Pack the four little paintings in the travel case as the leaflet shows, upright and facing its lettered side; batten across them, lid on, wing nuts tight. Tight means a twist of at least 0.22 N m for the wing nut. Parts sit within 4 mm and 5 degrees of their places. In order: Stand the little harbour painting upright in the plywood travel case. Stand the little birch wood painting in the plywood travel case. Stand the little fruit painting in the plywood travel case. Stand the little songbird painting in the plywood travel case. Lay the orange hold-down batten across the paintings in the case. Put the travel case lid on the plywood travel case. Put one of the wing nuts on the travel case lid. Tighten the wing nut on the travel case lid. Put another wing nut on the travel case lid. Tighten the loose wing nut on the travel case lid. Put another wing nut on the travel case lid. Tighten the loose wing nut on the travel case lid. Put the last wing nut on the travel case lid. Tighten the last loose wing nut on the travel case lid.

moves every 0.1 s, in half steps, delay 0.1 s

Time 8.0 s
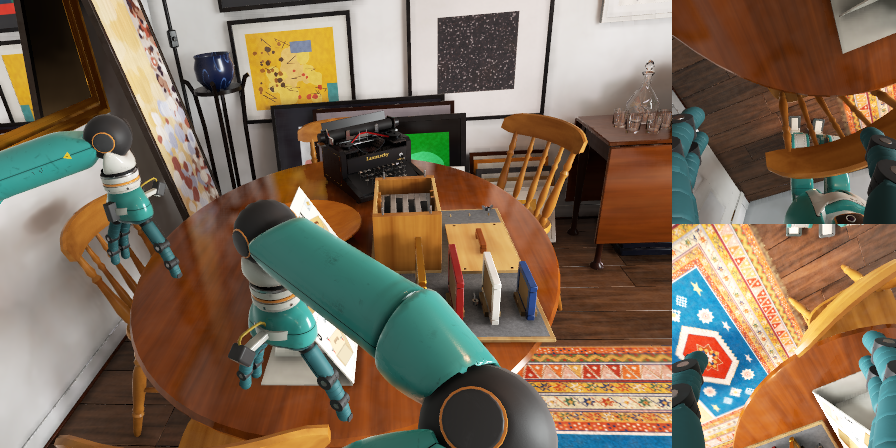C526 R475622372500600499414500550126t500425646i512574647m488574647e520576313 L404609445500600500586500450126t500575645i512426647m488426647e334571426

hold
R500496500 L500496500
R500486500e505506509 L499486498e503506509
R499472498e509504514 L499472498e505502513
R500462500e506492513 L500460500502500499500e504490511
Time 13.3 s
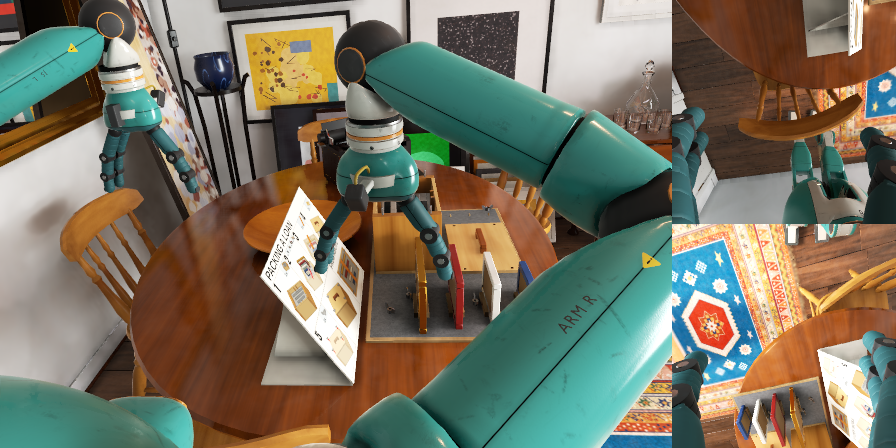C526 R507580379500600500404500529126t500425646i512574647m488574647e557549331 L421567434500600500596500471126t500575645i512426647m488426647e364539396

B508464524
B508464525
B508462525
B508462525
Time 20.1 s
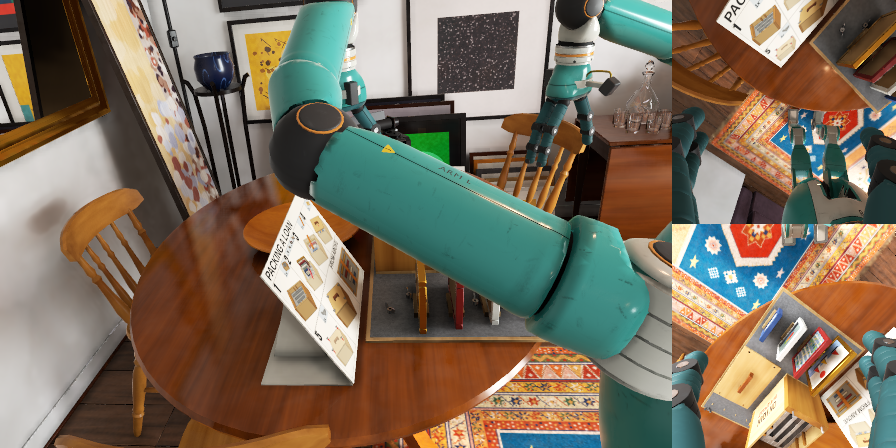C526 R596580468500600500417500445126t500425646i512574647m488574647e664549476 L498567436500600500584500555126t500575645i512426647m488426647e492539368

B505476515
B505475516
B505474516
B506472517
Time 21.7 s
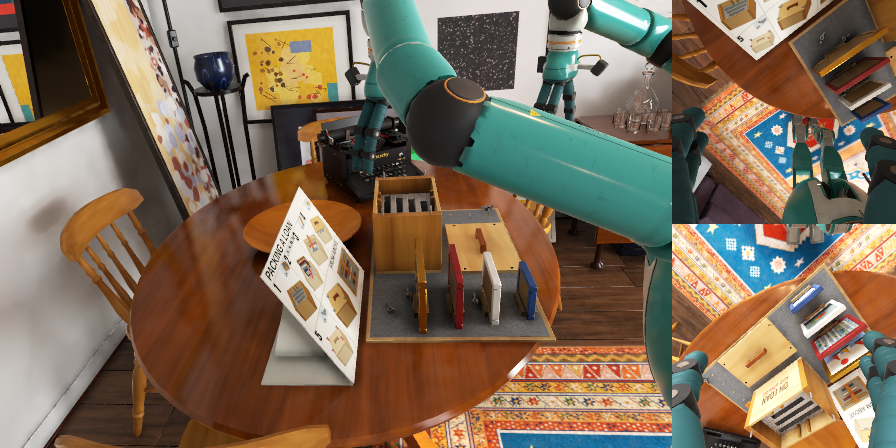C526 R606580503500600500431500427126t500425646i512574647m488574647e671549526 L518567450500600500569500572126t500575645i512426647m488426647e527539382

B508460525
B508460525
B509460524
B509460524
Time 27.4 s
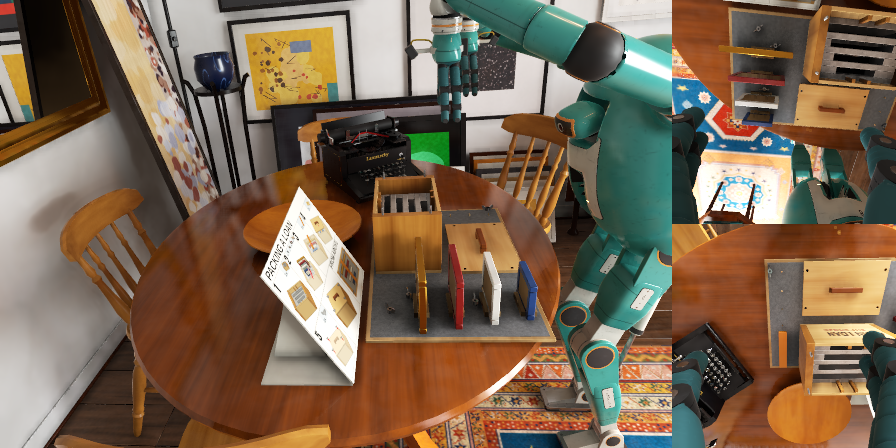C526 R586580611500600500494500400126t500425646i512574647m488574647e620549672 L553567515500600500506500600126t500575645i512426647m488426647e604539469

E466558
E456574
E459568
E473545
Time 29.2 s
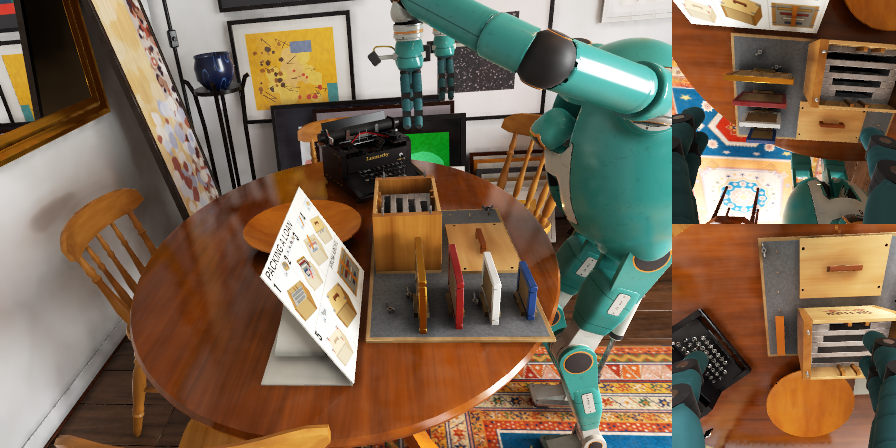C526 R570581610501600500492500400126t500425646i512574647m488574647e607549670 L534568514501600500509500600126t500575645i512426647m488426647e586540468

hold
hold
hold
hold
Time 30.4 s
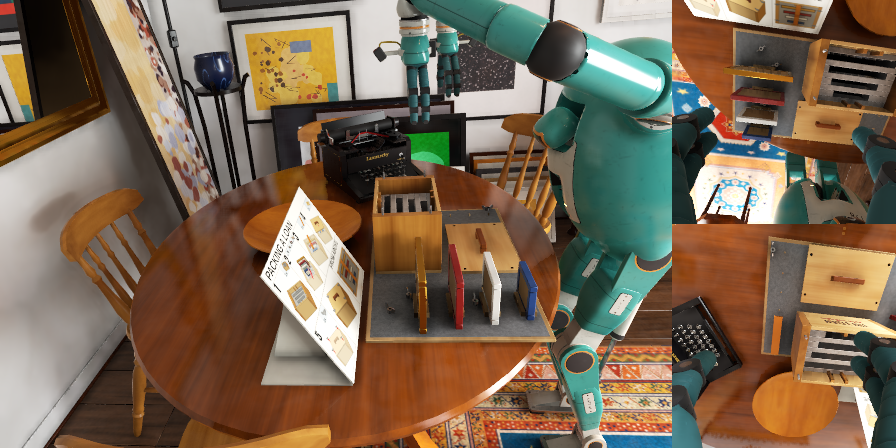C526 R572579612501600500512500401113t500434646i512564647m488564647e609546671 L537567514500600500500500600113t500566646i512436647m488436647e588537467

R483538558500430500500t500507500i500489500m500489500e529514533 L499536488500464500500t500493500i500511500m500511500e508502479
R481554572500430498500t500506500i500489500m500489500e530532537 L499552486500464500500t500494500i500511500m500511500e508512475
R481562578500430500500t500506500i500488500m500488500 L499556484500466500500t500494500i500512500m500512500
R481558576500430502500t500507500i500489500m500489500 L501556484500470500500t500493500i500512500m500512500
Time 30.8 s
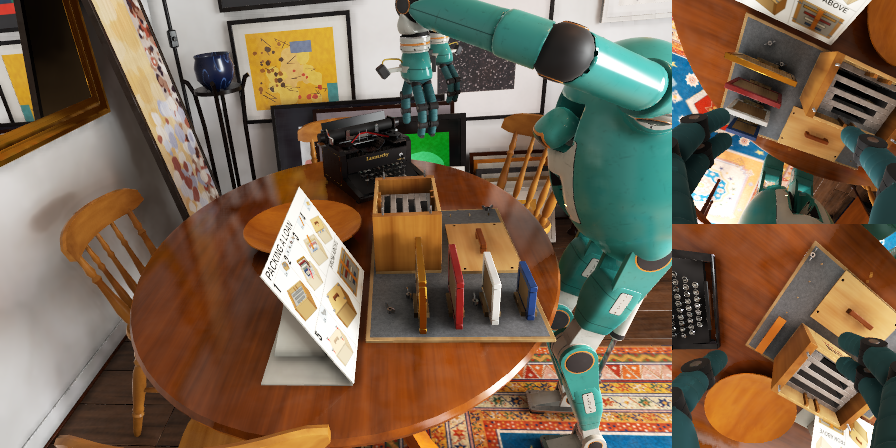C526 R568589625502600500559499420092t500443646i512552647m488552647e616548677 L536575512500600500473500596092t500557646i512448647m488448647e589537464

R486556562502434500500t500507500i500489500m500489500 L501564484500472500500t500492500i500512500m500512500
R488544543502438500500t500508500i500488500m500488500 L499562484500472500500t500492500i500512500m500512500
R492532525502452500500t500508500i500490500m500490500 L499562484500470500500t500491500i500512500m500512500
R495524514500468500500t500509500i500495500m500495500 L498564482500464500500t500491500i500512500m500512500
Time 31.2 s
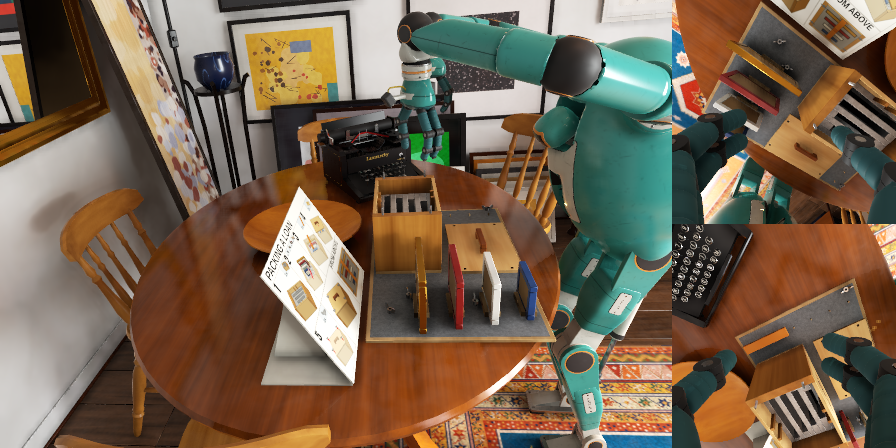C526 R565599637502600500590499455070t500451646i512538647m488538647e621555683 L536588508500600500453500588069t500548646i512463647m488463647e590542459

R499512506500484500500t500509500i500496500m500496500 L501562484500462500500t500491500i500505500m500505500
R500504502t500509500 L501560484500464500500t500489500i500505500m500505500
Rt500503499i500495499m500495499 L501562484500462500500t500488500
Rt500514497i500487497m500487497 L499564484500462500500t500497499i500503499m500503499
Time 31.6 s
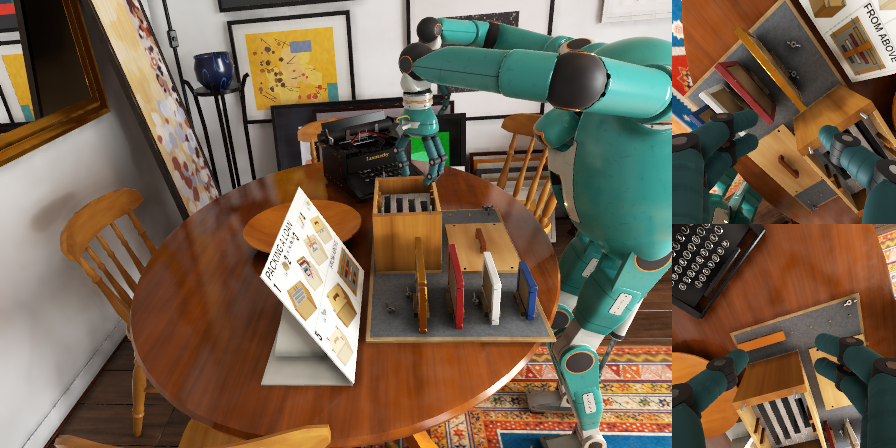C526 R565602638502600501594499465054t500462646i512533647m488533647e622556683 L536602505500600500431500572049t500537646i512471647m488471647e591547455

Rt500503500i500498500m500498500 L499562484500464502500t500487497i500512497m500512497
Ri500503501m500503501 L501562484500466502500t500498500i500501500m500501500
Rt500497501 L501562484500470500500t500487497i500508498m500508498
L501562484500474500500t500501501i500495501m500495501
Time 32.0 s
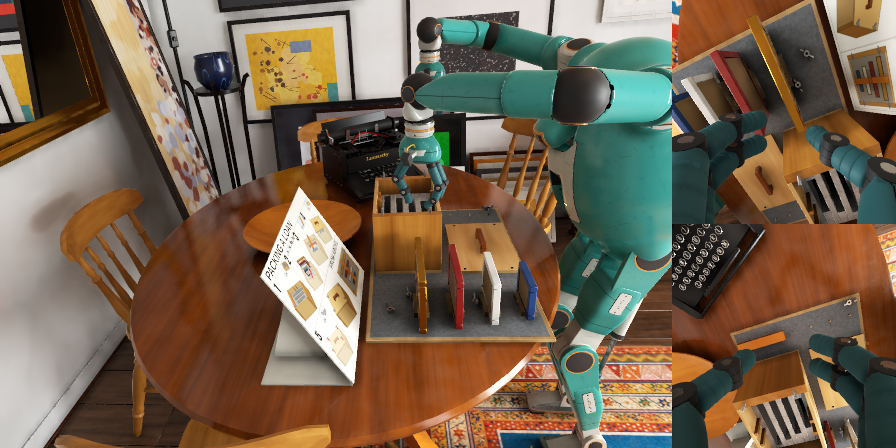C526 R565602638502600501594499465046t500466645i512530647m488530647e622556683 L536615501500600500414500551034t500528645i512477646m488477646e592553451

Ri500502500m500502500 L499562486500474500500i500496501m500496501
L499560486500472500500
L499558486500470500500
L501552488500470500500
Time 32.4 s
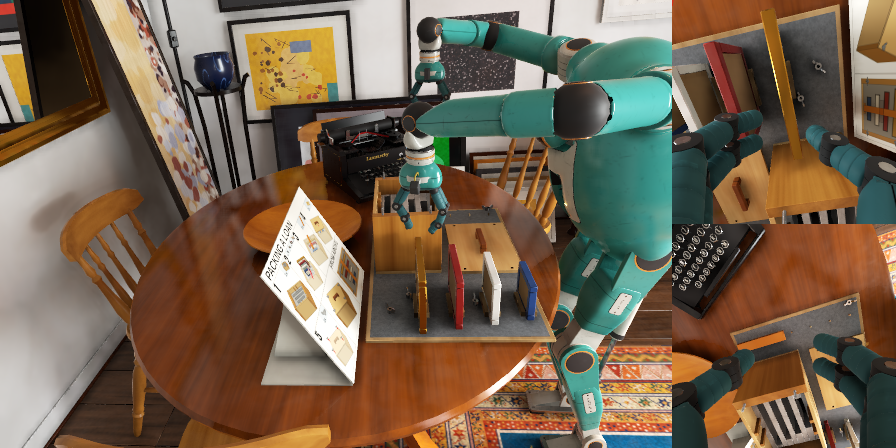C526 R565602638502600501594499465050t500466645i512533647m488533647e622556683 L536629498500600500405500532037t500528645i512474646m488474646e592558450

L501542492500470500500
L499528494500474500500
L500518496500484500500
L500514500500492502500
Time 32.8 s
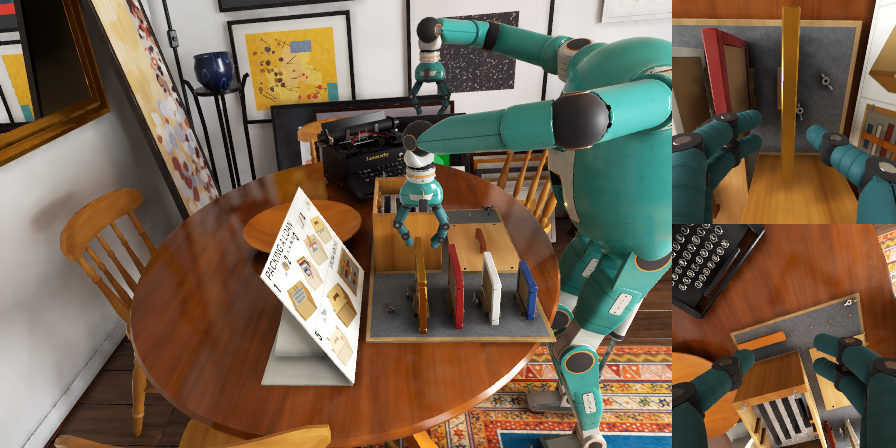C526 R565602638501600501594499465050t500466645i512533647m488533647e622556683 L536637496500600500401500512037t500528645i512474647m488474647e592562449

L500508500
L500504500
hold
hold
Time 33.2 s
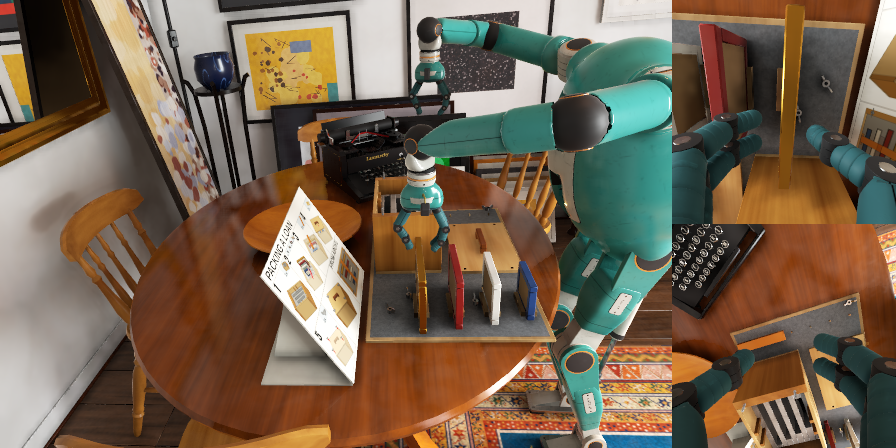C526 R565602638501600501594499465050t500466645i512533647m488533647e622556683 L536638496500600500401500510037t500528645i512474647m488474647e592563449

hold
L496520502500500498500t500492500i500508500m500508500
L492540503502500496500t500489500i500512500m500512500
L494546503t500489500i500512500m500512500
L496536502t500494500i500504500m500504500
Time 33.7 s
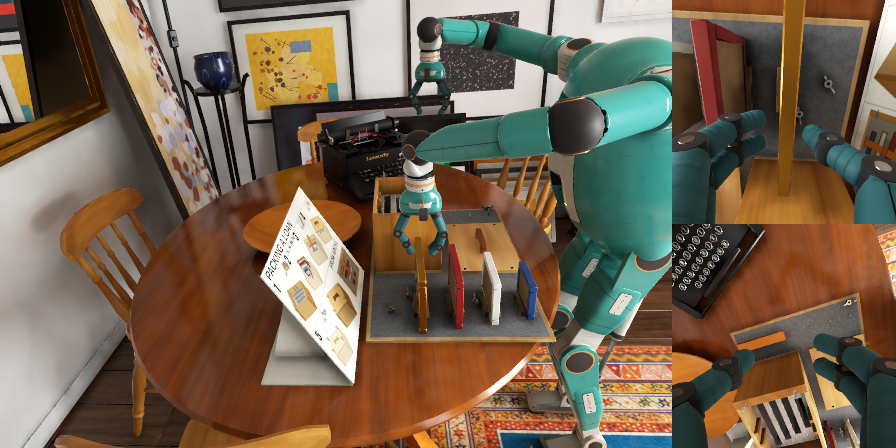C526 R565602638502600501594499465050t500466645i512533647m488533647e622556683 L535643497501600500401501511026t500522645i512479647m488479647e590565450

L500520500t500491497i500507498m500507498
Lt500498500i500504500m500503500
L500502500t500495498i500505498m500505498
Lt500483492i500514494m500514494
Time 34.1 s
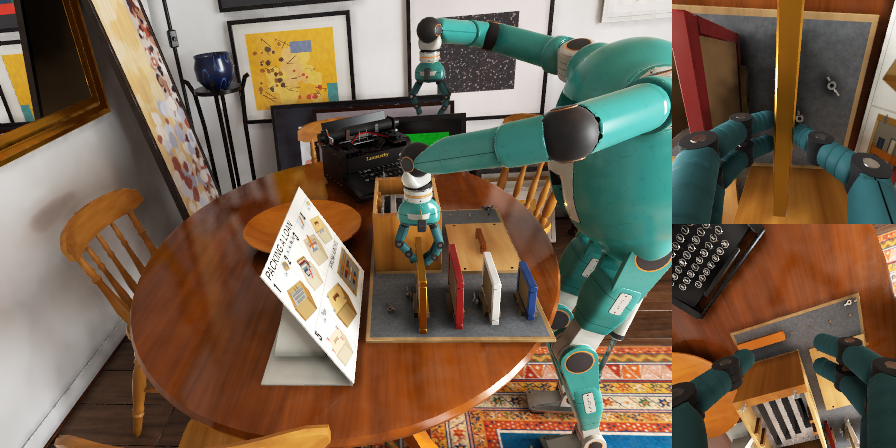C526 R565602638501600501594499465050t500466645i512533647m488533647e622556683 L535647497501600501401501510013t500516645i512486647m488486647e590568451

Lt500471483i500522489m500522489
L500500500t500469481i500524488m500524488
Lt500470482
Lt500471483
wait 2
L500468500
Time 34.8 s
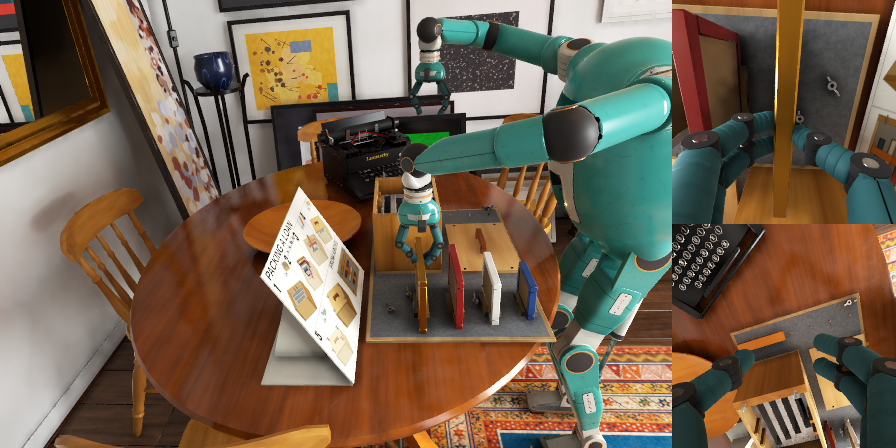C526 R565602638502600501594499465050t500466645i512533647m488533647e622556683 L535648497502600501401501510010t500514644i512487646m488487646e590568451

L498434500
L498400500e508448495
L500386502
L499376506
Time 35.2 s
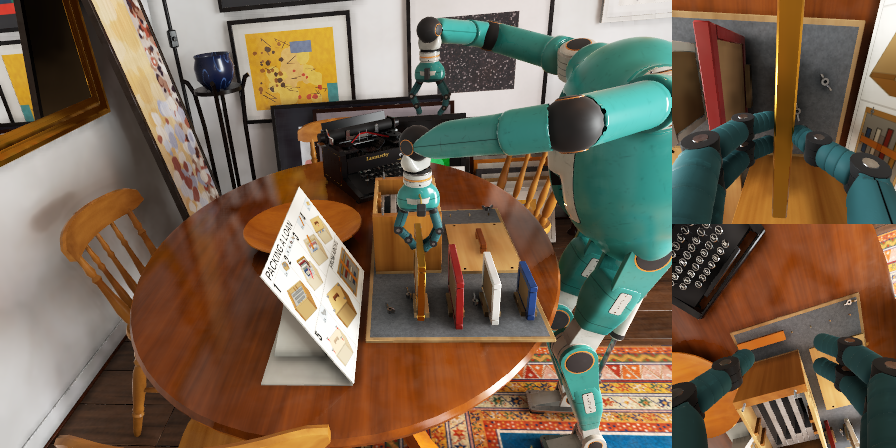C526 R565602638501600501594499465050t500466645i512533647m488533647e622556683 L534636497501600501401501510010t500513644i512487646m488487646e591562450

L498380516
L492390539
L488402563
L484420588
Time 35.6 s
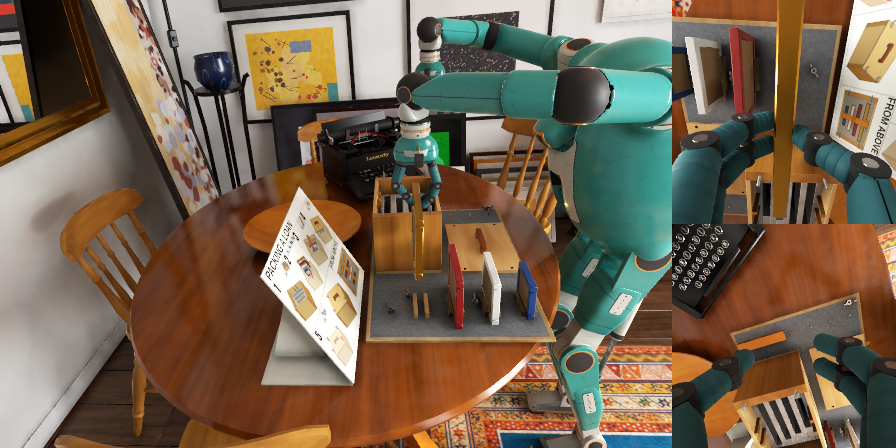C526 R565602638501600501594499465050t500466645i512533647m488533647e622556683 L534610501501600501401501511010t500513644i512487646m488487646e591552453

L482442604
L480458612
L479466614
L479470616
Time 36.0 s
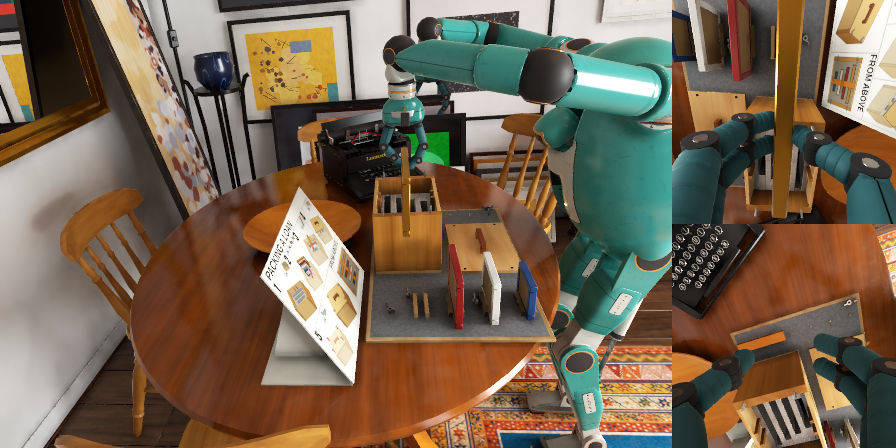C526 R565602638502600501594499465050t500466645i512533647m488533647e621556683 L530596522502600501401502511010t500513644i512487646m488487646e583547470

L481472616
L481472618500500502500
L481480616
L482504604
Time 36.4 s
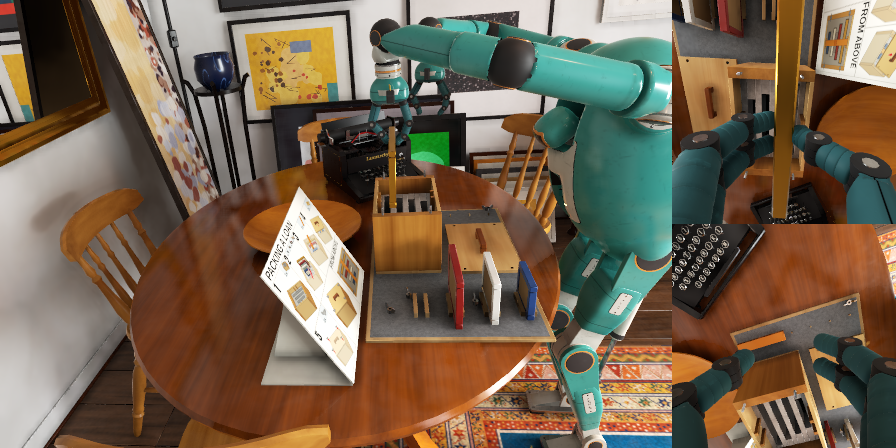C526 R565602638502600501594499465050t500466645i512533647m488533647e621556683 L525590547502600501401502511010t500513644i512487646m488487646e578545496

L482528592
L484556568
L490584545
L494590521
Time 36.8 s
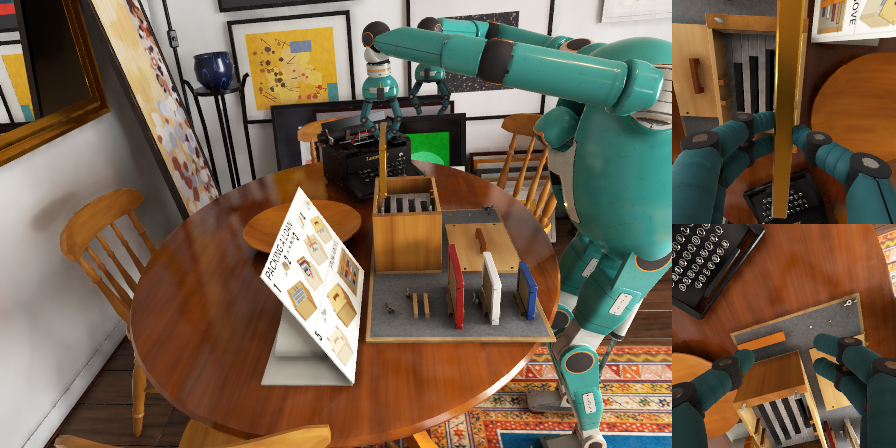C526 R565602638502600501594499465050t500466645i512533647m488533647e621556683 L522596567502600501401502511010t500513644i512487646m488487646e580550522

L499572506
L500544500500500502500
L500518500
hold
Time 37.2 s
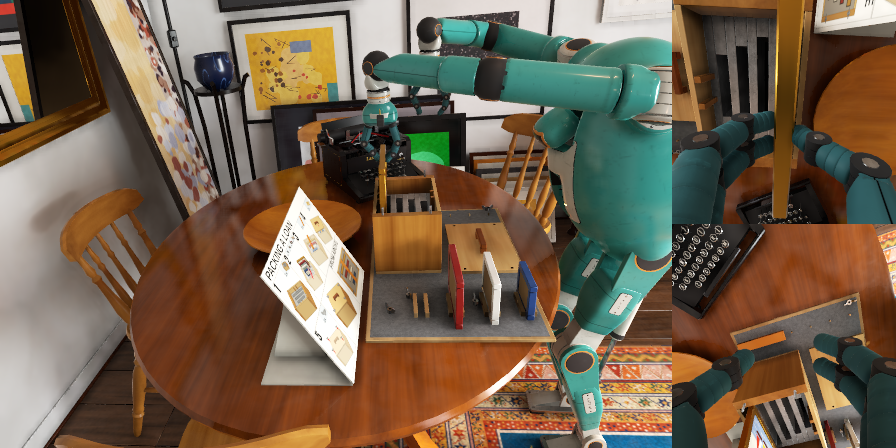C526 R565602638502600501594499465050t500466645i512533647m488533647e621556683 L521611570501600500401501511010t500513644i512487646m488487646e579558522

hold
hold
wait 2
L502504502
L506508501
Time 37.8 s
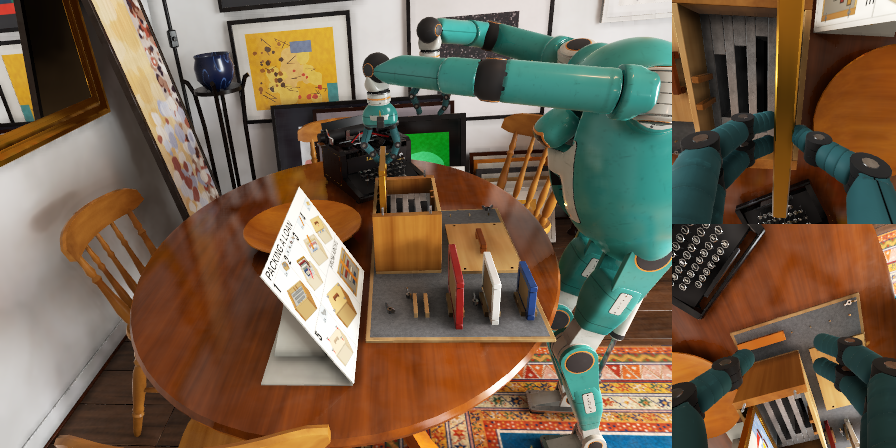C526 R565602638502600501594499465050t500466645i512533647m488533647e622556683 L521612570501600501401501511010t500513644i512487646m488487646e578558522

L506510501
L506510501500498498500
L504512502
L502516502
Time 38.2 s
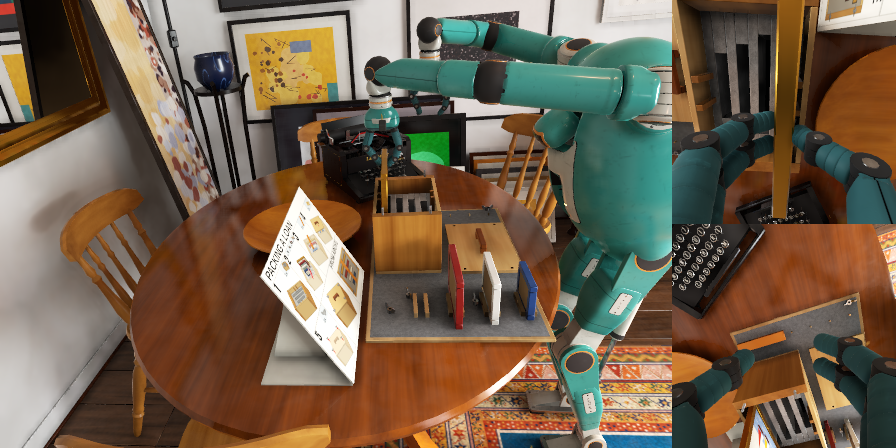C526 R565602638502600501594499465050t500466645i512533647m488533647e622556683 L523614570502600500400502510010t500513644i512487646m488487646e578559521

L500518500
L500522500
L502536500
L502558500
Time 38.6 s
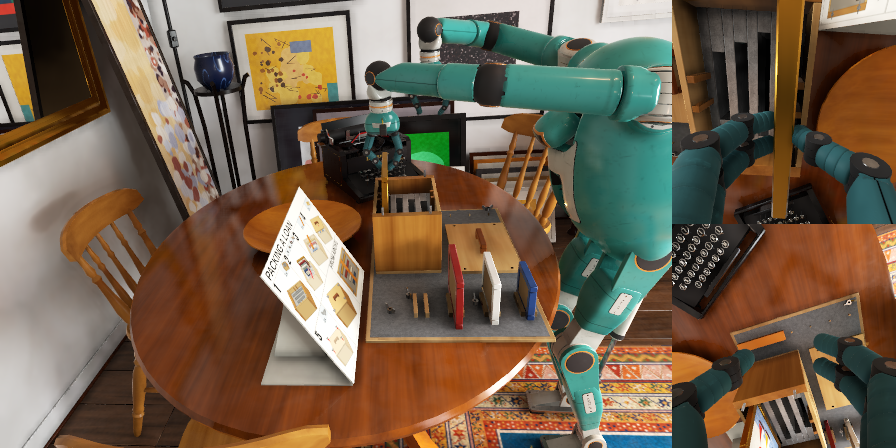C526 R565602638501600501594499465050t500466645i512533647m488533647e622556683 L523617570501600501400501510009t500513643i512487646m488487645e578560520

L500582500498502500500
L496596498
L496584498500500502500
L500574498
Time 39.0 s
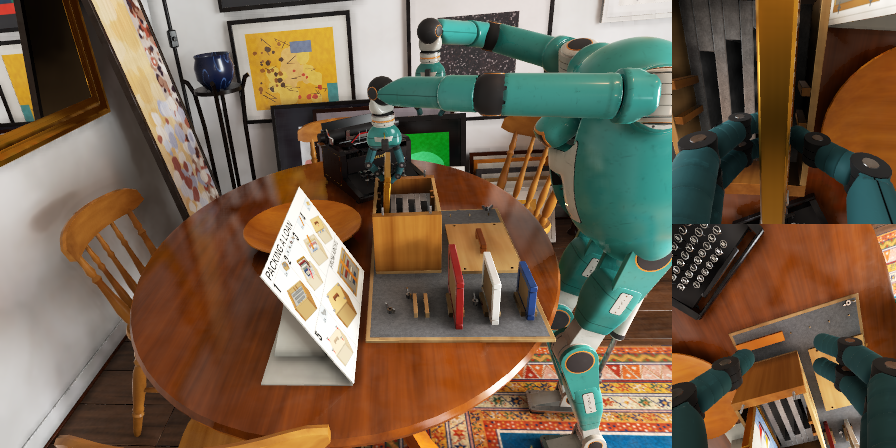C526 R565602638502600501594499465050t500466645i512533647m488533647e621557683 L523628571501600501401501510009t500511642i512485646m488485646e577565520

L500564496
L498558496498500500500
L496546496
Lt500477487
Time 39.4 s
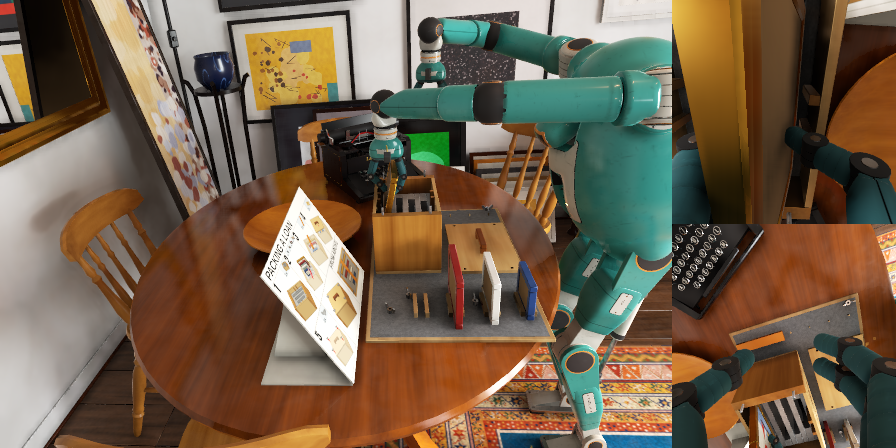C526 R565602638502600501594499465050t500466645i512533647m488533647e621556683 L524635571500600501400500510008t500508640i512483646m488483646e577570518

hold
hold
L494522497
L494512497
L494502497
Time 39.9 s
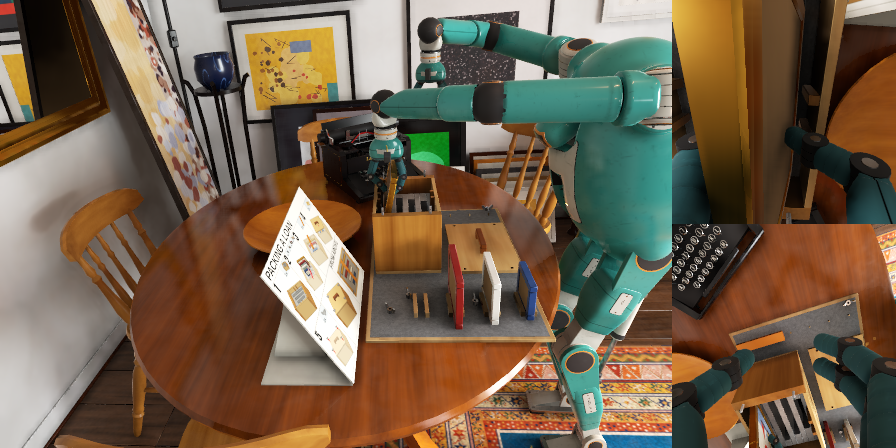C526 R565602638502600501594499465050t500466645i512533647m488533647e621557683 L524635571500600501400500510009t500509640i512483646m488483646e577569518

L496492496
L502486496
L510482497
L516486499
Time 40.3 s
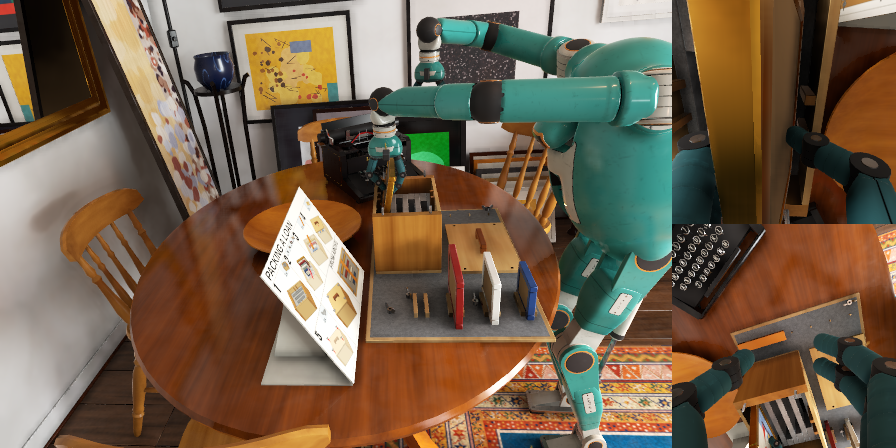C526 R565602638501600501594499465050t500466645i512533647m488533647e621556683 L524632570500600501400500510009t500510641i512484647m488484647e576568517

L518496500
R500504500500500500500 L512502499
hold
hold
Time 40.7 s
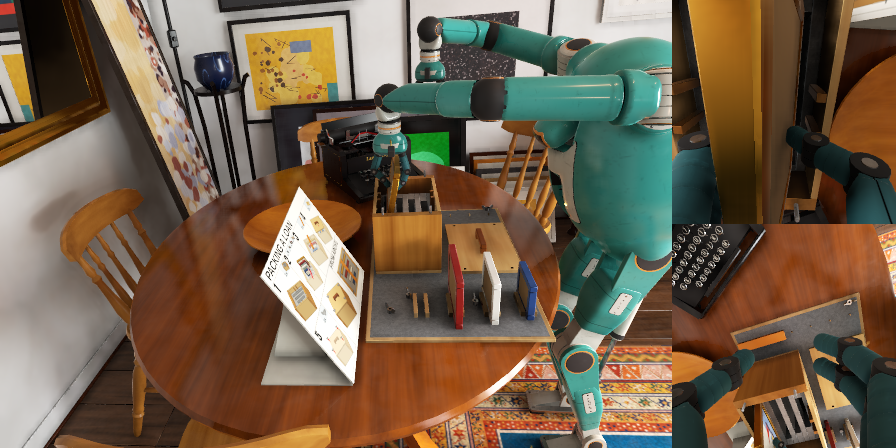C526 R565601638501600501594499465050t500466645i512533647m488533647e622556683 L527631570500600501400500510009t500510641i512484647m488484647e576566513

hold
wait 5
L502504500
hold
hold
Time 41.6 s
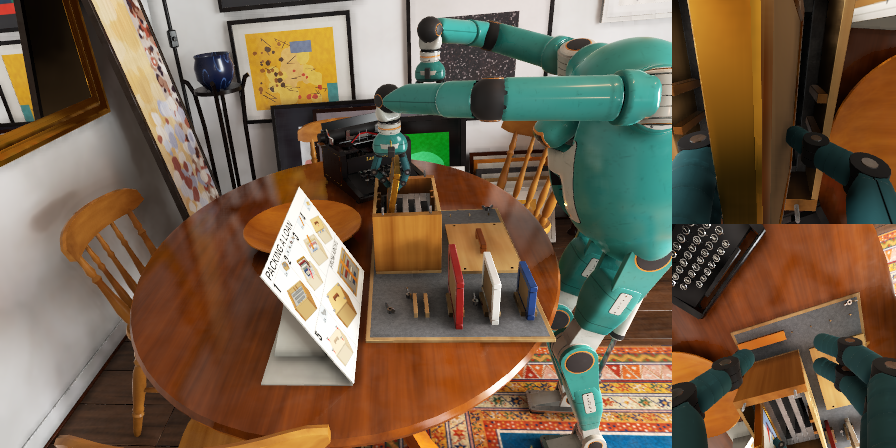C526 R565602638501600501594499465050t500466645i512533647m488533647e622556683 L527631570500600501400500510009t500510641i512484647m488484647e576566513

L500500500
hold
L500500500500500498500
L500502500499500488500t500475485
L498504502496502476500
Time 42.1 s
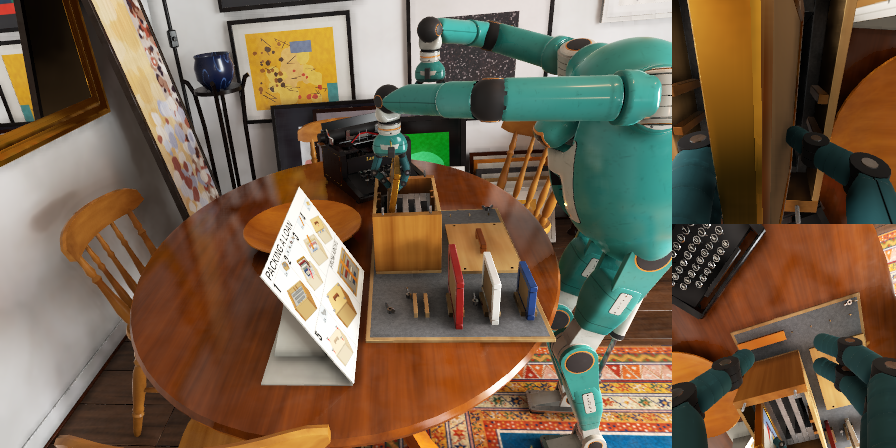C526 R565602638501600501594499465050t500466645i512533647m488533647e622556683 L527632570501600500400501510009t500510641i512484647m488484647e576567513

L498506502496502476500
L502506502498500482500e535524593
L504508498499500490500
L504508500e517514535
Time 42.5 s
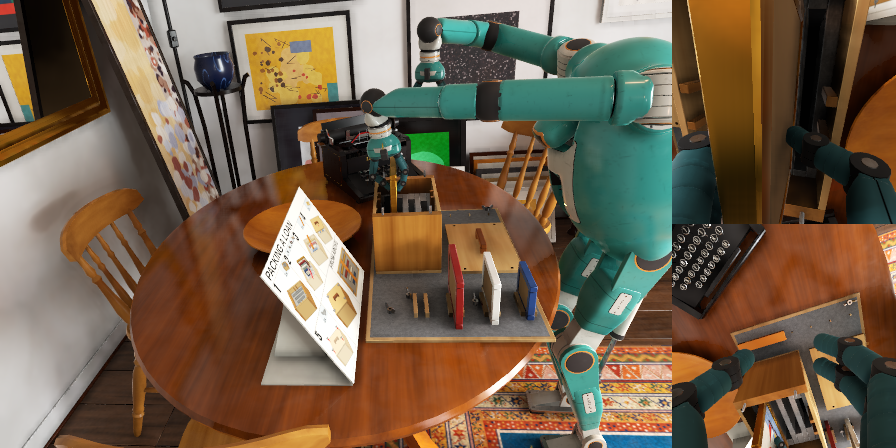C526 R565602638501600501594499465050t500466645i512533647m488533647e622556683 L527633570517599499402517511009t500510641i512484647m488484647e581571531

L500506498
hold
hold
Lt500483491i500518493m500518493
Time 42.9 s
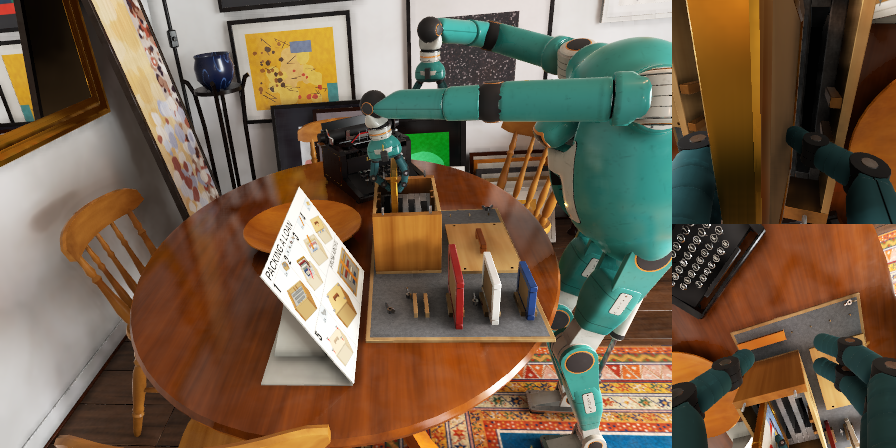C526 R565602638501600501594499465050t500466645i512533647m488533647e622556683 L528634570517598499402517511009t500510641i512484647m488484647e583573535

Lt500496499i500504499m500504499e493498489
L502502498t500501500i500499500m500499500
Lt500502500i500498500m500498500
L502494498500500502500t500504500i500497499m500497499
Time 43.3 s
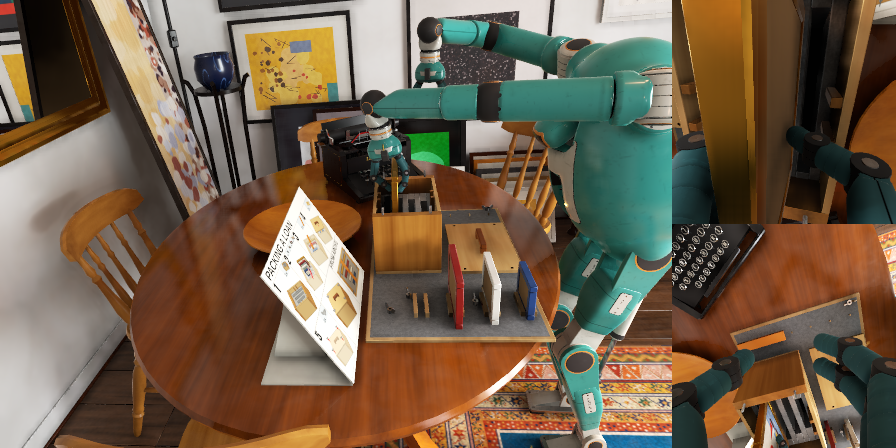C526 R565602638501600501594499465050t500466645i512533647m488533647e622556683 L528634570517598499402517511012t500511642i512482647m488482647e581572532

L502480498501500506500t500506501i500494500m500495500
L502464496501498510500t500512503i500493500m500494500
L504456496501498512500t500510503i500495500m500495500
L504454498503500512500
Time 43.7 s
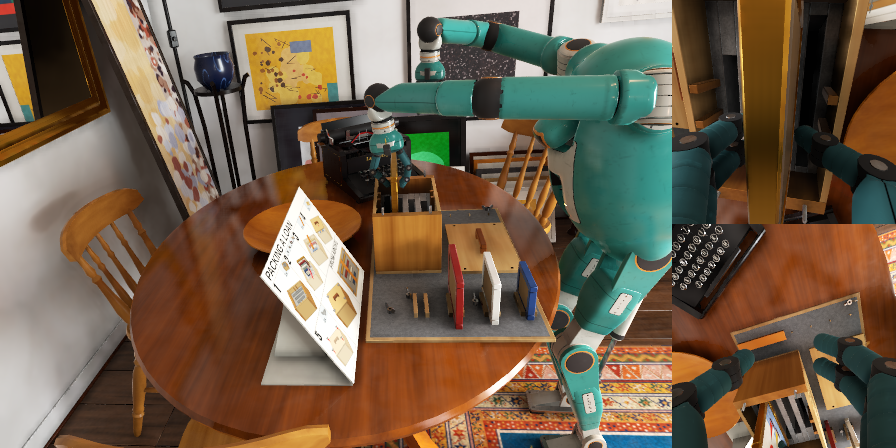C526 R565602638501600501594499465050t500466645i512533647m488533647e622556683 L528629569512599499401512510027t500520643i512476647m488477647e578568522

L502454500503500512500t500504501
L502456500501500512500
L502460500501500512500t500502501
L500478498
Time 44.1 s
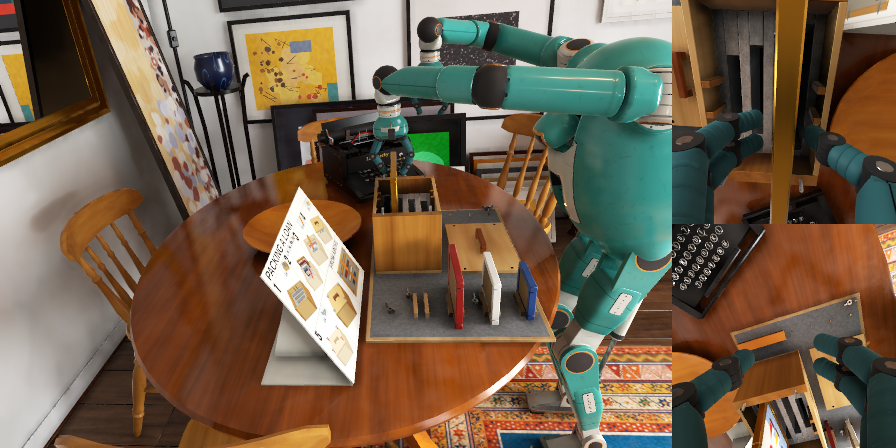C526 R565602638501600501594499465050t500466645i512533647m488533647e622556683 L529619569502600500401502510034t500525645i512474647m488475647e576560513

hold
hold
hold
hold
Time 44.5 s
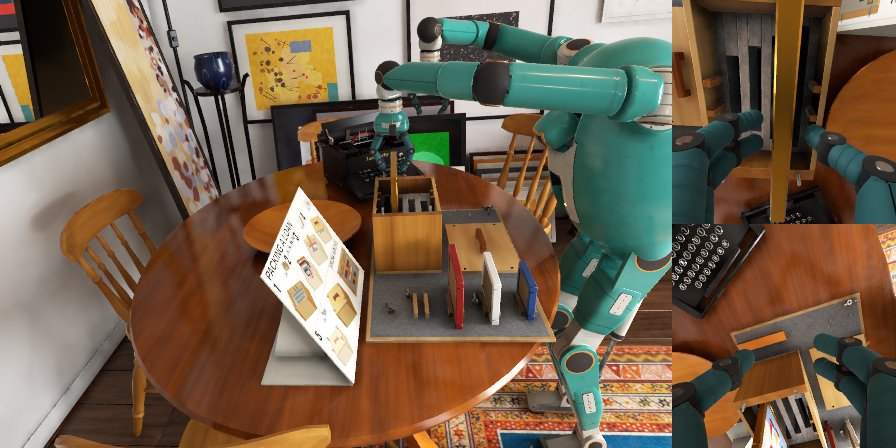C526 R565602638501600501594499465050t500466645i512533647m488533647e622556683 L528617569501600500401501510035t500526646i512474647m488475647e576558512

hold
hold
L500500500
L500498500
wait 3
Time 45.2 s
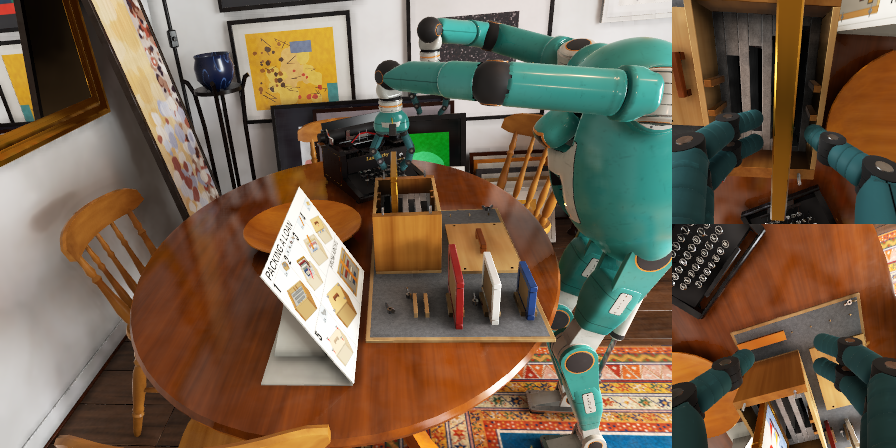C526 R565602638501600501594499465050t500466645i512533647m488533647e622556683 L528617569501600500401501510035t500526646i512474647m488475647e576558512

L502498500500500502500t500495500i500505500m500505500
L504496500t500488500i500513500m500512500
Lt500488500m500512500
Lt500497499i500503499m500502499
Lt500490496i500508497m500508497
